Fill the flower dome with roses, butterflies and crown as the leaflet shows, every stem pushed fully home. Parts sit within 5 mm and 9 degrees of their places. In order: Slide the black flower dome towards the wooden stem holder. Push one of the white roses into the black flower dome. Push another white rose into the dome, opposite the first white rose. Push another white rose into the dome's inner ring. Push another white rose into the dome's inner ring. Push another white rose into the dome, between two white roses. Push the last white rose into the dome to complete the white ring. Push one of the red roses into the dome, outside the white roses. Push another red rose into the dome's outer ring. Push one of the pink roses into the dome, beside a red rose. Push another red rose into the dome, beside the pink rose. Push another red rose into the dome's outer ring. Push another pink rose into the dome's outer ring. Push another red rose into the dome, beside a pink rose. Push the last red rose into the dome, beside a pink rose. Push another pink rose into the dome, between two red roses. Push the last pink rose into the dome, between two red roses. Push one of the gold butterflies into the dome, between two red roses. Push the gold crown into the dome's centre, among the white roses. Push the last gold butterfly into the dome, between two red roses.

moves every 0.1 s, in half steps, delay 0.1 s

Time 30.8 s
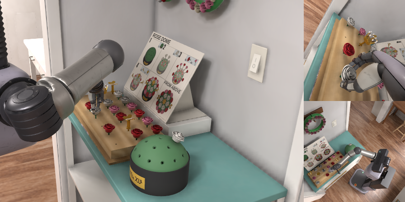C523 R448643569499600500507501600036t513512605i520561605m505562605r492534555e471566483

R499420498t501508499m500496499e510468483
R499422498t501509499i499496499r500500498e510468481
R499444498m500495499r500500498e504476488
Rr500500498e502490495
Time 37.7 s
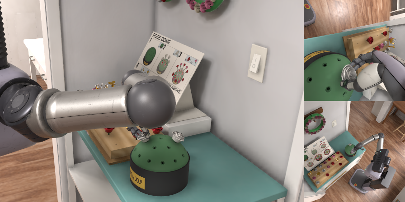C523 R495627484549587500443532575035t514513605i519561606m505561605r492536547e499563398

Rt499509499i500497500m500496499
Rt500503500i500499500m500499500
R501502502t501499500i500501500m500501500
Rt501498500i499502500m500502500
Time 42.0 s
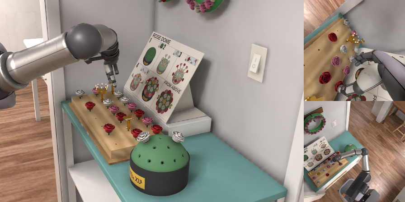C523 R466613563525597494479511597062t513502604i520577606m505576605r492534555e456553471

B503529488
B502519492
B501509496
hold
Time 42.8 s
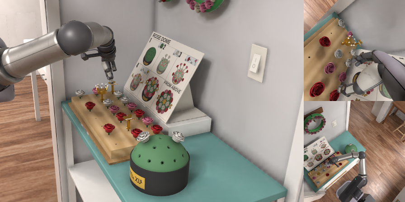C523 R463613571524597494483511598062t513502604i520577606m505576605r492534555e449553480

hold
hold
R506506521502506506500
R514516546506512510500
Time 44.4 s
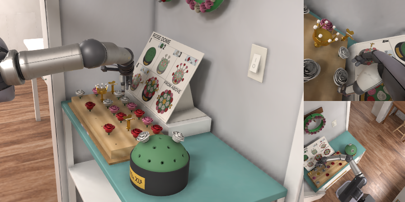C523 R475637603500600500507500600062t513501604i520577606m505576605r492534555e454572512

hold
R498522501t500506500i500498499m500496500
R497544499t500507500i500497499m500495500
R497548499t500507500i500496500m500495500
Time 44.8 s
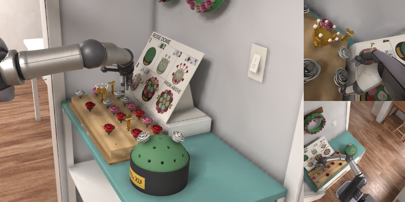C523 R475638604500600500507500600060t513503604i520576606m505575605r492534555e454573512

R500534500t500506500i500494500m500495500
R498518501t500505500i500494500m500495500
R498506501t499505500i500495500m500495500
Rt499504500i500495500m500495500
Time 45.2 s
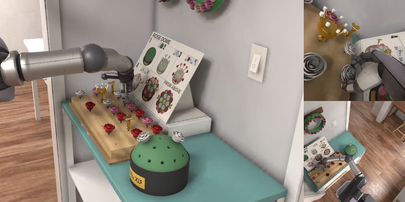C523 R475646603500600500507500600046t513511604i520569605m505569605r492534555e455577514

Rt500504500i500495500m500495500
Rt500499500i500495500m500495500
Ri500496500m500498500
Ri500496500m500501500
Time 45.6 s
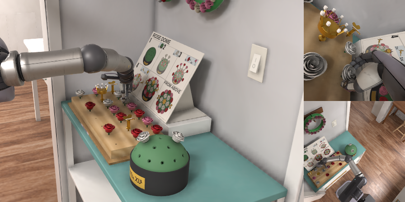C523 R475646603500600500507500600038t513513604i520564605m505564605r492534555e455577514

R497496499i500496500m500501500
R497486499t500502500i501500500m500499500
R497472499t501507500i500499500m500496499r500500499
R498450501r500500497
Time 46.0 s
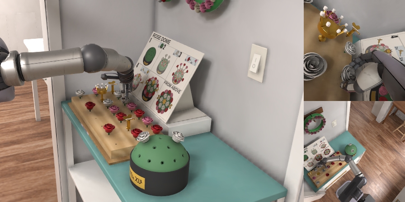C523 R475645603500600500507500600039t512511604i520561605m505563605r492534555e455576513

R498432501i499498499
R498420501t500506499i499496499m500496499e498468484
R498420501t500507499r500500498
R498444501t500508499r500500498
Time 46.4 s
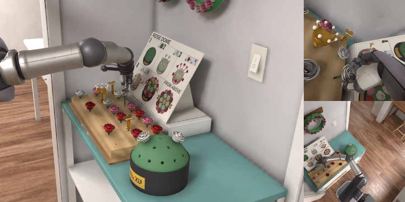C523 R475635603500600500507500600036t513513605i520561605m505562605r492534552e454571512

Rt500509499i500495499m500495499r500500498
Rr500500498
R498498501r500501498
Rt501510499r500501498
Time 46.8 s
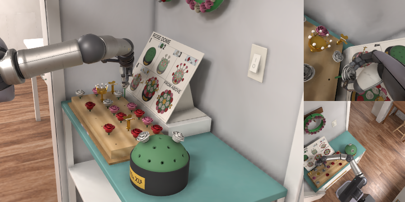C523 R475628603500600500507500600036t512513604i520561605m505562605r492534550e454568511

hold
Rr500501499
R497484497m500495499r500501499
R498460494499498498500t501511499
R504436472494496496500
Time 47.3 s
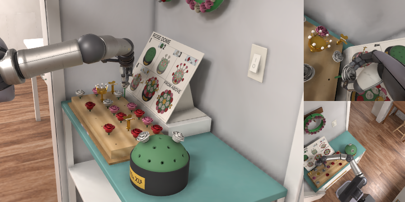C523 R475628603500600500507500600036t513513604i520561605m505562605r492535548e454568511

R510426440488492492500i499495499
R516430407485490491500m500494498
R521442381483490490500t500512498i499494499
R525454369484490492500e496474400
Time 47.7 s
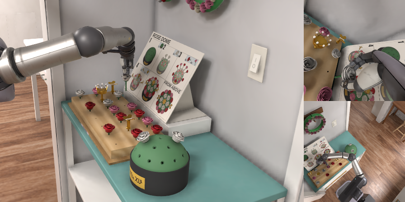C523 R477616594504600494503505600035t513513605i520561605m505562605r492536547e453561503

R525464365484490492500e493484397
R526472362484490492500t501512498e489494399
R526476362484492492500e484498401
R526478362482492492500e479502405
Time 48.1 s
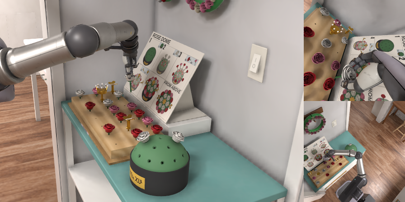C523 R482609570510598486498515599035t512513605i520561605m505561605r492536547e452557485

R526480362482492492500e477506410
R527486359483490494500
R527488359483490494500
R530492361483492494500
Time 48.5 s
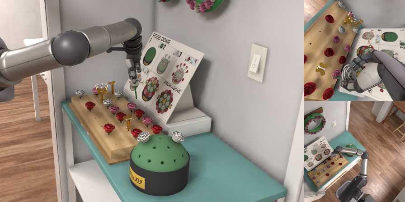C523 R486605547516596478494523597035t512513604i520561605m505561605r492536547e448558468

R530498361482492492500
R530510367480490493500
R533526372480490493500e475534448
R531540395483492494500e482536460
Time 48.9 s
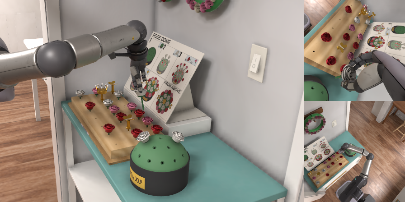C523 R493605519522592468489535593035t512513604i520561605m505561605r492536547e442561455

R526554425488496496500
R517546456492498497500
R508528482
hold
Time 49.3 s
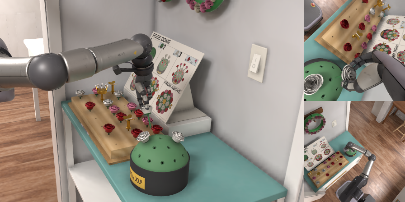C523 R497612504525589462487542590035t512513604i520561605m505561605r492536547e439567449

hold
hold
hold
R500502500498500501500
R501506497
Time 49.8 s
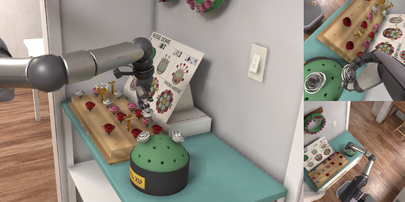C523 R498614502526588461487543589035t512513604i520561605m505561605r492536547e439567449

R501510497
R503512497
R502512495
R502510495
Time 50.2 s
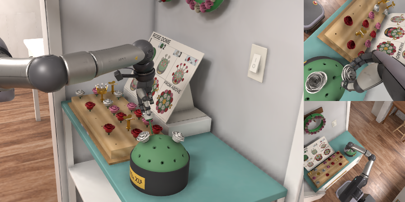C523 R499616501525588460487544589035t512513604i520561605m505561605r492536547e439568449

R500510496
R501510497
R501512497
R501512497
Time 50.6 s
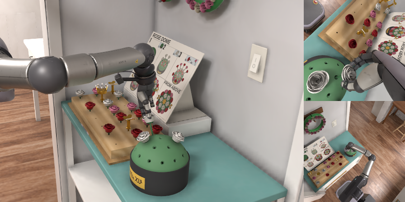C523 R499619500525588460487544589035t512513604i520561605m505561605r492536547e439568449

R502510495
R502510495
R501510497
R501510497
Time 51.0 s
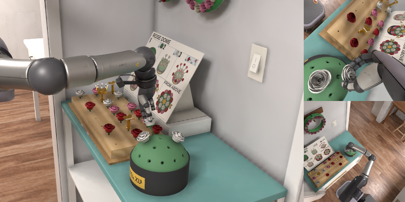C523 R500621499525588460487544589035t512513604i520561605m505561605r492536547e439569448

R501510497
R502510495
R502512495
R501512497
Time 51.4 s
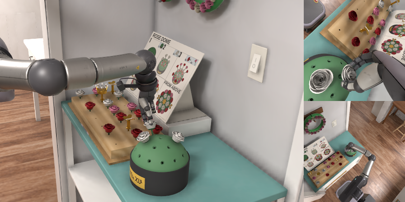C523 R501623498525588460487544589035t512513604i520561605m505561605r492536547e439570448

R501510497
R501510497
R502510495
R502510495
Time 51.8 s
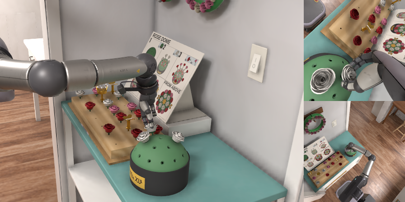C523 R501625498525588460487544589035t512513604i520561605m505561605r492536547e439570448

R502510495
R501510497
R499508498
hold
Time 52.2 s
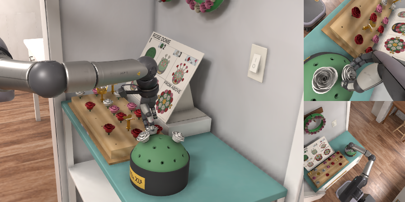C523 R502627497526588461487544589035t512513604i520560605m505561605r492536547e439571448

hold
R502506499t501511499i500496500m500496500
Rt500505500i500498500m500499500
Rt500499500i500501500m500501500
R501506497t500498500i500502500m500502500
